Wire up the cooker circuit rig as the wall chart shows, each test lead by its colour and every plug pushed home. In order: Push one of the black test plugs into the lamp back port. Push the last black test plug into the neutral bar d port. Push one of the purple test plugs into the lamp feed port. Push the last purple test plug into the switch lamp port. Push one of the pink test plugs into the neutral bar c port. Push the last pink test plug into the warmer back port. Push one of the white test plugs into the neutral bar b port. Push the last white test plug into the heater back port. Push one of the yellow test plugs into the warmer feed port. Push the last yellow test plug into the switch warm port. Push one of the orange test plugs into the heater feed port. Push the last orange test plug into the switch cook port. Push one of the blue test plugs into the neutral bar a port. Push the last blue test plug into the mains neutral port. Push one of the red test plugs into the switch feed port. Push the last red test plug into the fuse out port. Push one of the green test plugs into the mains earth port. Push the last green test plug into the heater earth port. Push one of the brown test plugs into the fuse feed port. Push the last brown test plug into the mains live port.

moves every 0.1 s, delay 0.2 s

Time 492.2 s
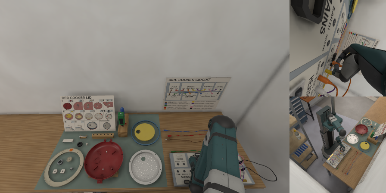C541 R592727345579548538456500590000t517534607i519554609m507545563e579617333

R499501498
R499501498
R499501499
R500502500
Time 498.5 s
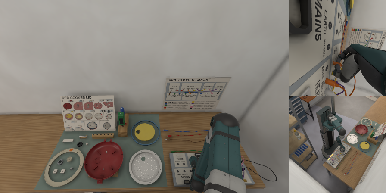C541 R592731345571564528463500593000t515535606i518555609m507545562e580612333

R500499499
hold
hold
Rt502511494i502488493
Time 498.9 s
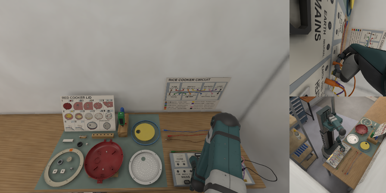C541 R592731344571564528463500593000t515535607i518555610m507545562e580611332

R500500499t499500500i500499500
Rt499498500i499502500
Rt499495500i498503499
R500501500t500490500i499512498m500499503
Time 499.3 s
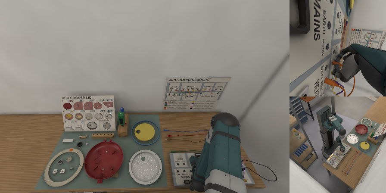C541 R592731344571564528463500593002t515534607i519556610m507545562e580611333

R499500499t501491500i498512498m500498507
R492495497500498500500t501498500i498508498m500499509
R486488495500497500500t502502500i499501499m500499507
R487477498500497500500i500498500m500500505
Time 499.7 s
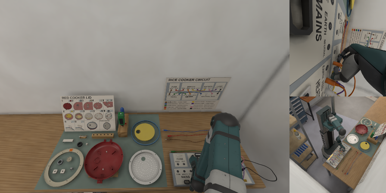C541 R590731344571564529462500593016t516525607i517568608m507543569e579611333

R492466502500498500500
R499459507
R503456511
R504454514500500501500
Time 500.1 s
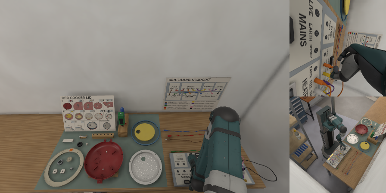C541 R587718344570564531459500591012t517528607i517566608m507543573e576598332

R502456518500501503500
R495463526500501508500m499501501
R486473535499502513500
R479486540498503517500
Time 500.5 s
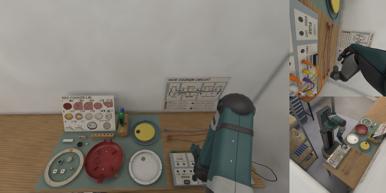C541 R587700352567568530460498592012t517528607i517566608m506543574e570575323

R475496542498504518500
R473501543498505519500
R472501543497506519500
R472501543496507519500
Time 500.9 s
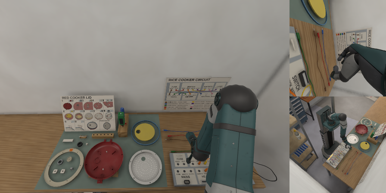C541 R577698369549583525467491594012t517528607i517566608m506544574e562567319

R471501543496508518500
R471502543495509517500
R472505543495509516500
R474515541495510515500
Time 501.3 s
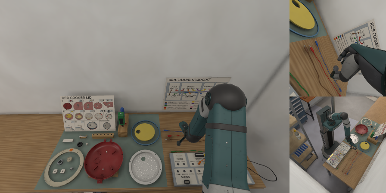C541 R566699387528595515481491598012t517528607i517566608m506544574e556568321

R475526539495510514500
R479538535496509512500
R484545529497507509500
R487547524497506507500
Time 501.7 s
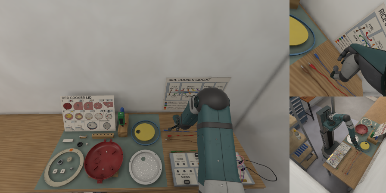C541 R556709402510599505496496600012t517528607i517566608m506544574e552580330

R489543520498505506500
R493533515499504504500
R496521509500503503500
R498509504
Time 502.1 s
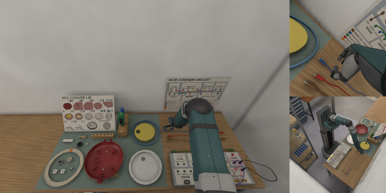C541 R551726411501600500504500600012t517528607i517566608m506544574e550598337

R499503501
hold
hold
hold
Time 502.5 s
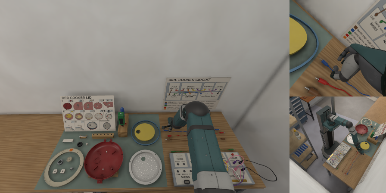C541 R550729412500600500505500600012t517528607i517566608m506544574e550601338

R494508501500500501500
R487517502500500502500
R485524503500501502500
R488525503500501502500
R493521501
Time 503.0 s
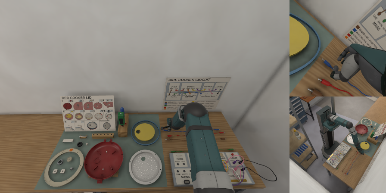C541 R547733413498600500505500600012t517528607i517566608m506544574e548606339

R497514500
R499506500
hold
hold
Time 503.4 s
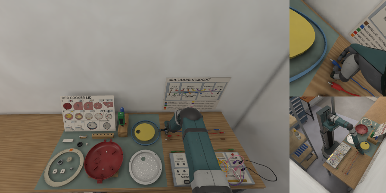C541 R544741413497600500506500600012t517528607i517566608m506544574e547612340

Rt500505500i501495500
hold
Ri500495500
Ri500495500
Ri500495500
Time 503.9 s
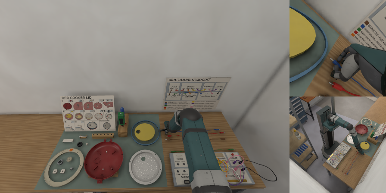C541 R544741413497600500506500600006t517532607i518562608m506544574e547612340

Rt500501500i501494500
Rt500502500i501494500
Rt500503500i501494500
Rt500500499i500499498
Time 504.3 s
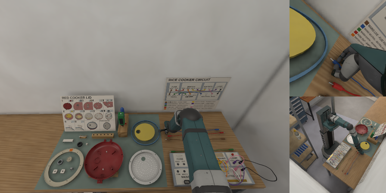C541 R544741413497600500506500600002t517534607i518557609m506544574e547612340

R500500500500500500500t500501498i500498497m500500498
Rt501501498m501500497
R500500500t501503499i501497499
Rm500500497
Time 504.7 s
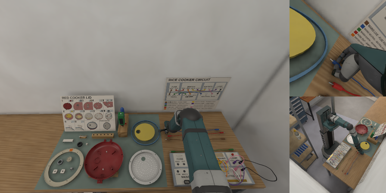C541 R544741413497600500506500600001t517534606i519556608m506544573e547612340

Rm500500497
Ri500497499
R500500500500503502500
R500500500501507505500
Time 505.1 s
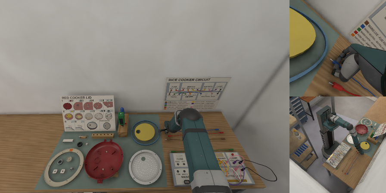C541 R544741413497600500506500600001t518534606i519555608m506544570e547612340

R500501499501511508500
R500501499502513510500
R501501499502514510500
R501501499503514511500
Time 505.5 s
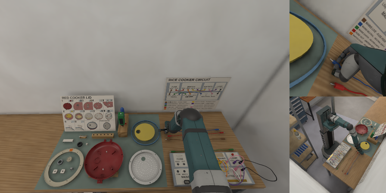C541 R544741413488599502518500598001t518534606i519555608m507544569e547613340

R501501500504514511500
R500501499504514511500
R500501499505514511500
R500501500506513511500
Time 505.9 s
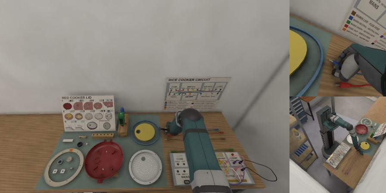C541 R543741414474596511537500593000t518534606i519555608m507544569e548613340

R501502499507513511500
R501502499507513512500
R500502499508512512500
R500502499509511512500
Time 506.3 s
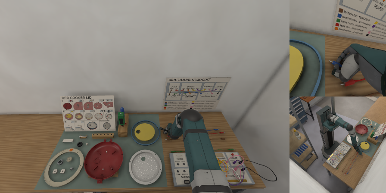C541 R543741414462589525554499584001t518534606i519555608m507544569e549615340

R500502499509510511500
R500502500509509510500
R500502500507506508500
R500502500505504505500
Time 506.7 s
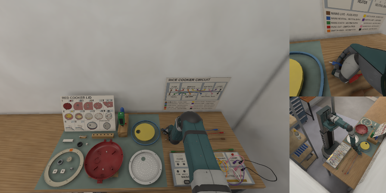C541 R542741414453578542567500575001t518534606i519556608m507544569e549620340

hold
R500501500501501501500
hold
hold
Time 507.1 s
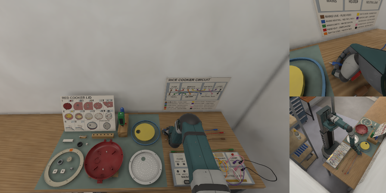C541 R542741415451572549570500571001t518534606i519556608m507544569e549622340

Rt500504498i501495497
Rt501511495i502489494m500500499
Rt502518490i504483489m500500498
Rt502521487i504480486m500500497
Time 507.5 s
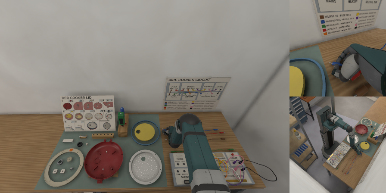C541 R542741414451572549571500571001t518534606i519555608m507544569e549622340

Rm500500497
Rt503522486i505480485m500500497
Rt502522486
Rm500501498
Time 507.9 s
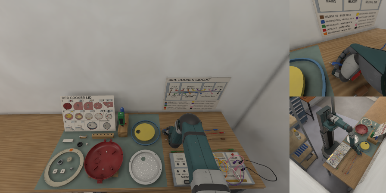C541 R542741414451572549571500571000t518534607i519555609m507544565e549622340

hold
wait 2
R500500500
R501492500501499498500
R503482499503498496500
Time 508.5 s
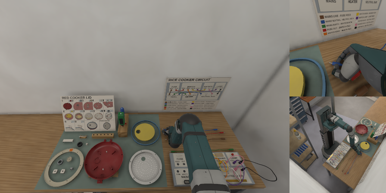C541 R542741414451572549571500571001t518535607i519555609m507545563e549621340

R507476498506496492500
R511474497509495488500
R512474496511494485500
R512474496511494484500
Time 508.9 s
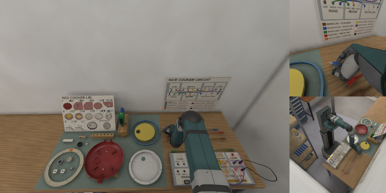C541 R545732414456573553566487574001t518535607i518555609m507545563e550615340

R512474496511495484500
R512474496511496484500
R512475496511496484500
R512475497510497483500
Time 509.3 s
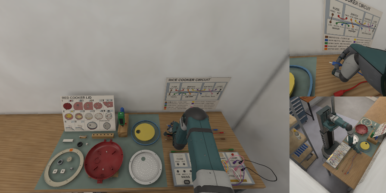C541 R551721412469573561555461574000t518535607i518555609m507545563e553610339

R512475497510498483500
R512475496510498483500
R512476495510499483500
R512475496510500483500
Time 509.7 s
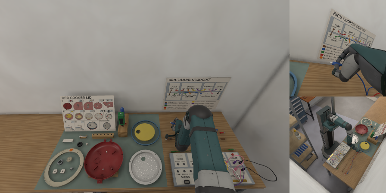C541 R557710411485569570539439569000t518535607i518555609m507545563e555606339

R513474496509500483500
R514472495509501482500
R515470494508502482500
R516469494508503482500
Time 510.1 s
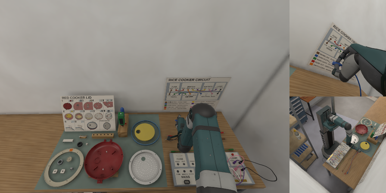C541 R563699409502561579522423559000t518535607i518555609m507545563e558602337

R517468495508504482500
R518467494507505482500
R519465494506505482500
R519465493506506482500
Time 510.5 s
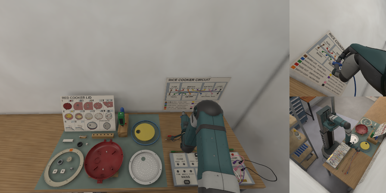C541 R571685407521550584503414550000t518535607i518555609m507545563e560595335

R519466493506506482500
R519466494506507482500
R519466494505507483500
R520467494505508483500
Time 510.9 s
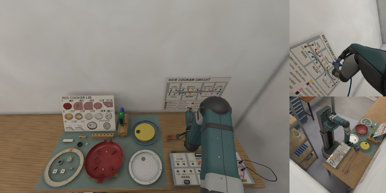C541 R579670404539535585484412544000t518535607i518555609m507545563e563588332

R520467497505509482500
R521468500503509482500
R523469505501510483500
R525470508500510483500
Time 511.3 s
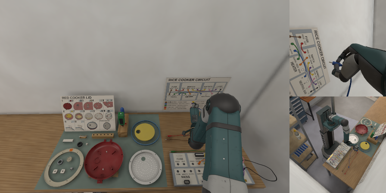C541 R588655402556518581467416542000t518535607i518555609m507545563e566581328

R526471509500511483500
R528475505498511485500
R534489492497511489500
R540503477495511494500
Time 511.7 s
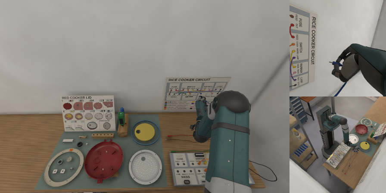C541 R599643405570503571454426549000t518535607i518555609m507545563e568576324

R543513469494511498500
R543515466495511500500
R542517465494511501500
R541519464493511501500
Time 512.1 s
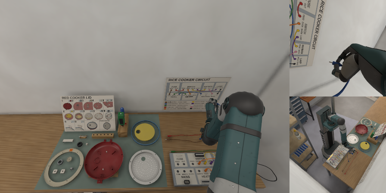C541 R616646394581504559459432561000t518535607i518555609m507545563e577575321

R538522463492511502500
R533526462491510504500
R525531461488509505500
R516535460486508507500
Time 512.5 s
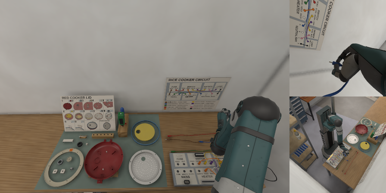C541 R631656378588513546471439573000t518535607i518555609m507545563e586577316

R508539461485506509500
R502541462484505510500
R498542463483505510500
R496541463482504510500
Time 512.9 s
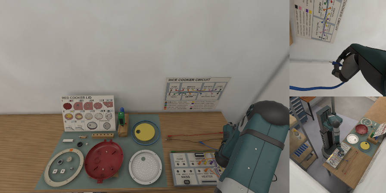C541 R635673362589531533484453587000t518535607i518555609m507545563e591578313

R492539463482503508500
R488538464481501505500
R483536465480499503500
R481535468481498502500
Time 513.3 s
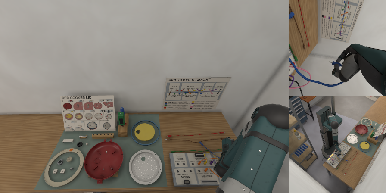C541 R631690346586547519491476597000t518535607i518555609m507545563e595580312

R484537474485497501500
R489539482489498500500
R495539490494499500500
R498537496
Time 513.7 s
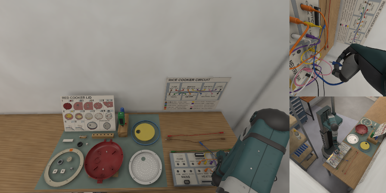C541 R625706335585552511488498599000t518535607i518555609m507545563e598589315

R499530499499500501500i505479484m500500499
R499520500
R500510501
R500503500500500500500
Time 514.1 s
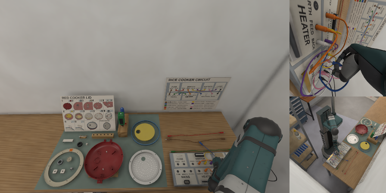C541 R624718334585552510488500599000t518535607i518555609m507545563e601602317

R500500500
hold
hold
R499508501501501502500
R498517501502502504500
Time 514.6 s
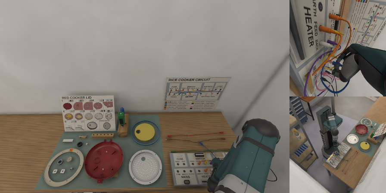C541 R624719334585552510488500599000t518535607i518555609m507545562e601603318

R498518501502502504500
R499513501502501503500
R499508500
R499505500
